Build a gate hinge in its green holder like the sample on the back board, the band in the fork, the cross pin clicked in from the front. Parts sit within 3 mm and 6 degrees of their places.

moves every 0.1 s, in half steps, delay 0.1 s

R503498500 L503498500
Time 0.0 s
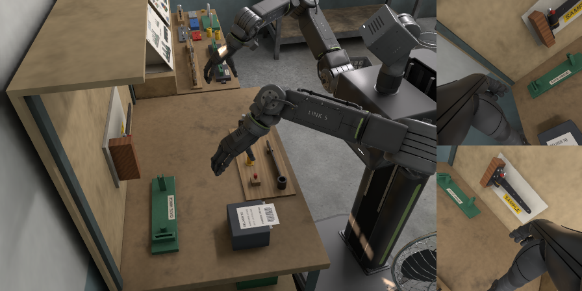C542 R496663514500600500404500473081t513490603i518589604m503590605r489590602l476588586e571625574 L501660407500600500596500527081t513510603i518411604m503410605r489410602l476412586e588620373

hold
Ri501500500r500491501l500498501
Rm501500500r500464495l502480506
Ri502500500m502500500r502446473l505455497
Rr502456456l506448473
Rl504466460
hold
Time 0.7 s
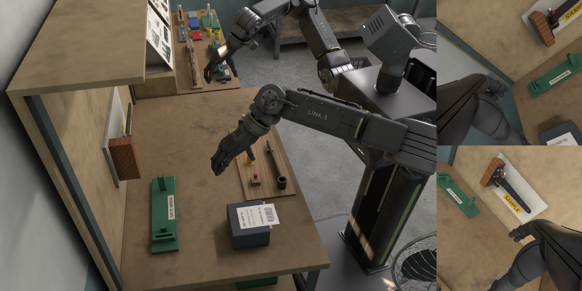C542 R496663514500600500404500473081t513490603i520589604m505590605r491537579l480544584e571625574 L501660407500600500596500527081t513510603i518411604m503410605r489410602l476412586e588620373

Rl500500487
Rr500500498l501500498
R503496497r500500498l500500498 L503498497
R503490497e497490497 L503490497e499492499
R504480499r500500498e499480499 L503480497e497482500
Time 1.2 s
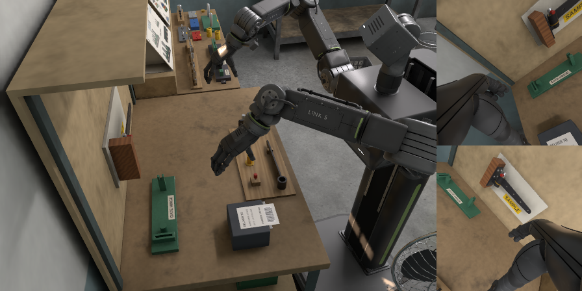C542 R496663514500600500404500473081t513489603i520589604m505590605r491533558l482532551e571625574 L501660407500600500596500527081t513510603i518411604m503410605r489410602l476412586e588620373

R503468500r500500498e499468499 L503468500e497470500
R503458500e499458499 L503458500e497460500
R503448500e497450497 L503450500e499452501
R503440500e499446496 L503440500e499448501
R503436500e499444496 L504436499e499448501
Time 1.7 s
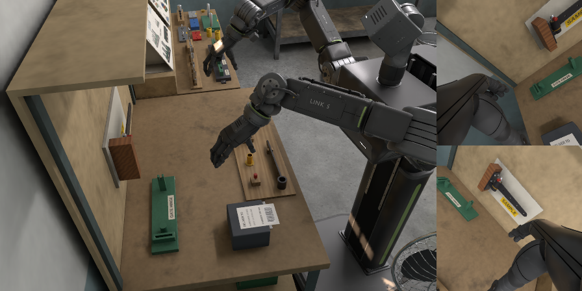C542 R496655514500600500404500473081t513489603i520589604m505590605r491533556l482533550e571618574 L501652407500600500596500527081t513510603i518411604m503410605r489410602l476412586e588613373

R504438499e499444496 L504438499e499448501
R504442499e497446497 L503444500e499448501
R503446497e497446497 L501446499e499448501
R501450499e496448499 L501450499e497448500
R501448499e499446499 L503448500e497448500
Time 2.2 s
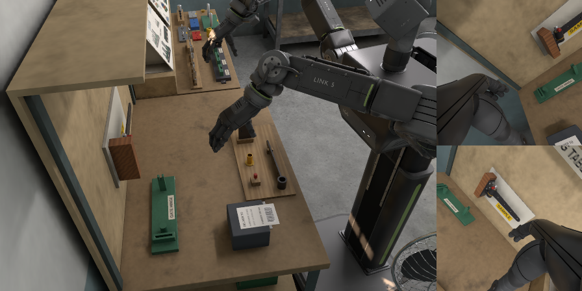C542 R496642514500600500404500473081t513489603i520589604m505590605r491533556l482533550e571606574 L501639407500600500596500527081t513510603i518411604m503410605r489410602l476412586e588602373

R503446500e499446499 L504446499e497448500
R504446499e499446499 L504446499e499448501
R504444499e499448499 L504446499e499448501
R504446499e499448499 L503448500e497450500
R503446500e499448499 L503446500e497450500
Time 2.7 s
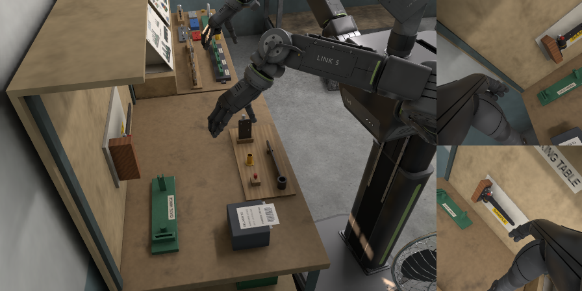C542 R496631514500600500404500473081t513489603i520589604m505590605r491533556l482533550e571595574 L501628407500600500596500527081t513510603i518411604m503410605r489410602l476412586e589590373

R503448500e499448499 L503448500e497450500
R503450500e499448499 L504450499e497450500
R504448499e499448499 L504448499e497450500
R504446499e497448497 L503446497e499450501
R504448499e497448497 L501448499e499450501
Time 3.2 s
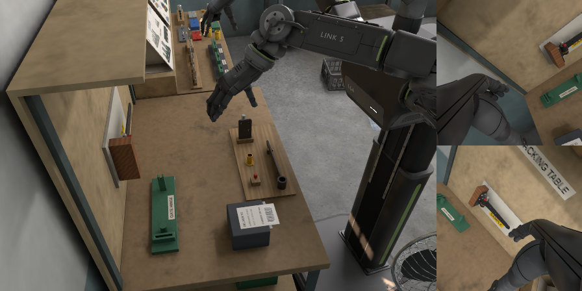C542 R496620514500600500404500473081t513489603i520589604m505590605r491533556l482533550e572584574 L501617407500600500596500527081t513510603i518411604m503410605r489410602l476412586e589579373

R501450499e497448497 L503450500e497450500
R501448499e497448497 L503448500e497450500
R503448500e496448499 L504450499e497450500
R504446499e499448499 L504448499e497448500
R504446499e499446499 L504448499e497448500
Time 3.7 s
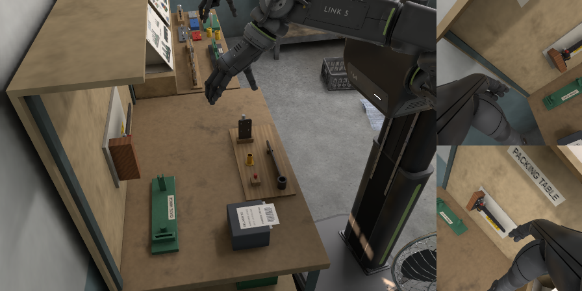C542 R495609514500600500404500473081t513489603i520589604m505590605r491533556l482533550e571573574 L501606407500600500596500527081t513510603i518411604m503410605r489410602l476412586e588568373

R504444499e497446497 L504444499e499448501
R503448500e497448497 L501448499e497450500
R503454500e497450500 L501454499e497452500
R503464500e496456501 L503464500e496456499
R504476499e497468500 L504476499e499468499
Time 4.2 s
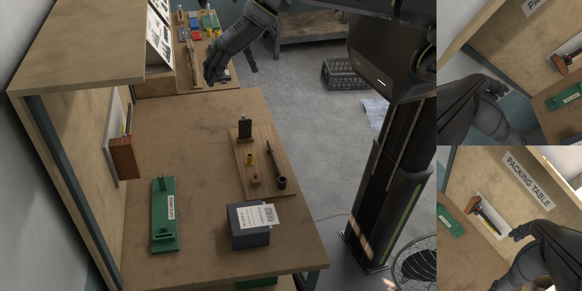C542 R496598514500600500404500473081t513489603i520589604m505590605r491533556l482533550e571562574 L501595407500600500596500527081t513510603i518411604m503410605r489410602l476412586e588557373

R504486499 L504486499
hold
hold
hold
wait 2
R506504500493504496500
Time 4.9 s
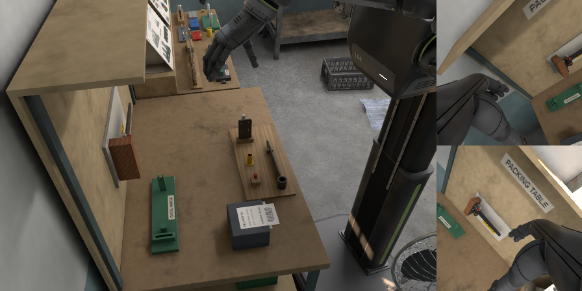C542 R496596514500600500404500473081t513489603i520589604m505590605r491533556l482533550e571558574 L501593407500600500596500527081t513510603i518411604m503410605r489410602l476412586e588553373

R511516500479510487500e503508509
R517528500462520476500e507514516
R523538497445530464500e511522523
R525542495428540453500e514532528
R526542492411552441500e517544534
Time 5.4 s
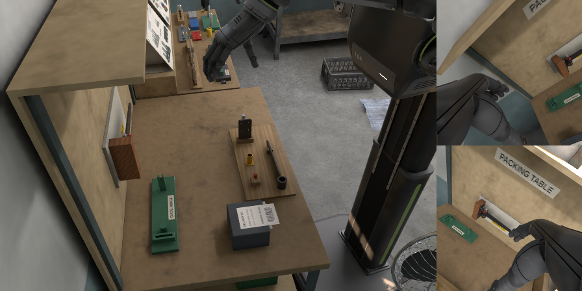C542 R499601513514596475402510484081t513489603i520589604m505590605r491533556l482533550e573560577 L501593407500600500596500527081t513510603i518411604m503410605r489410602l476412586e588553373

R518536490394564430500e517556540
R507530490382576417500e515564541
R490526499373586403500e512574541
R470530510368594392500e510582538
R452546525367600379500e504588533
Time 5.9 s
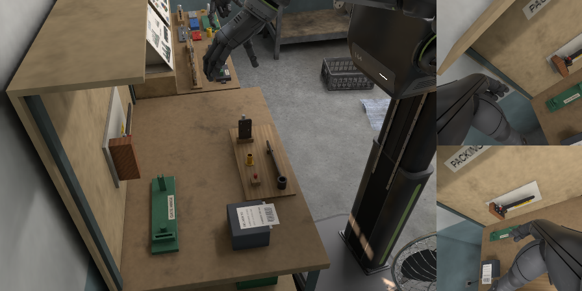C542 R500606509519529406422562503081t513489603i520589604m505590605r491533556l482533550e577572585 L501593407500600500596500527081t513510603i518411604m503410605r489410602l476412586e588553373

R437574539367602365500
R436612549371602352500
R446656548378598345500
R469696537389594339500
R501722518404586337500
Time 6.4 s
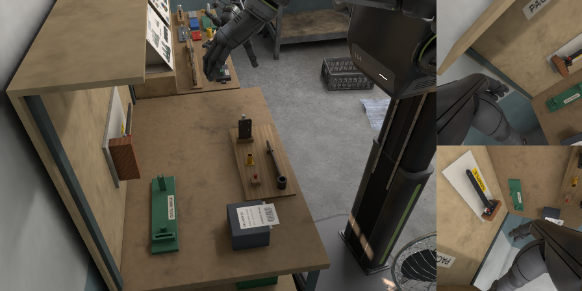C542 R484626519433463435499587451081t513489603i520589604m505590605r491533556l482533550e576592591 L501593407500600500596500527081t513510603i518411604m503410605r489410602l476412586e588553373

R538730499418578340500
R572722482435568348500
R596700472450558361500
R611668467464548375500e473544487 Le500500503
R613636464474538391500e473532487 Le499496501
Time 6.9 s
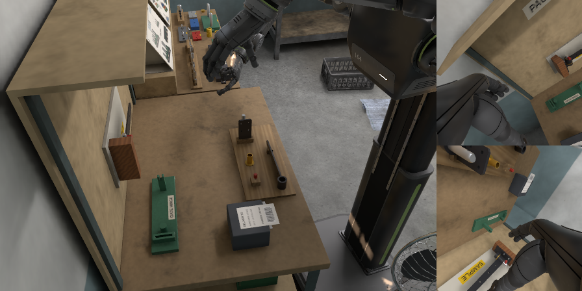C542 R493675520410542486526524406081t513489603i520589604m505590605r491533556l482533550e571608590 L501593407500600500596500527081t513510603i518411604m503410605r489410602l476412586e589553373

R608604467482530408500
R591576472489522426500
R571550481495516446500e484514493
R547528488497510466500e482504493
R524512493
